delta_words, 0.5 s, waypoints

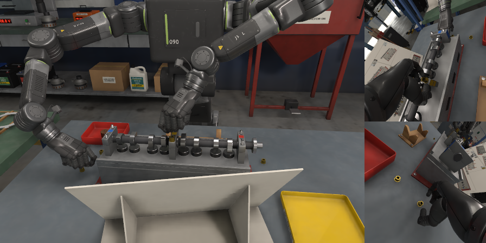R -352 562 679, 0 100 0, 99 0 -13, 23, tips 16 21 106, 17 73 108, 7 43 74, -10 40 66, -22 39 59. L -30 422 669, 1 100 1, 78 -1 62, 10, tips 17 -29 107, 18 -64 108, 6 -44 74, -10 -40 66, -21 -39 59. Base. Camera 582, -1 50 86, 100 2 0

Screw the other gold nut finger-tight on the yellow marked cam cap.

R left 1 cw 1 open 1t500500500m500500500r500500500l501500500 L up 2 away 2 tipnear 1 ccw 63 open 1t500500499i500500500m500500500r500500499l501500499 B500500500
